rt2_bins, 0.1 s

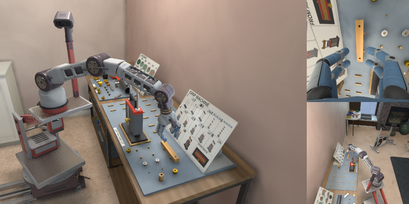R 1018 281 129, 6 16 -99, -38 -91 -17, 41, tips 18 -28 147, 18 29 146, -18 29 147, -18 -29 146. Base. Camera 1613 -484 798, -61 65 -44, 72 70 4

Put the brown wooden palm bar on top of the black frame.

0 129 128 119 129 128 128 171 128 128 128 128 128 128 128 128 128 128 128 128 128 128 128
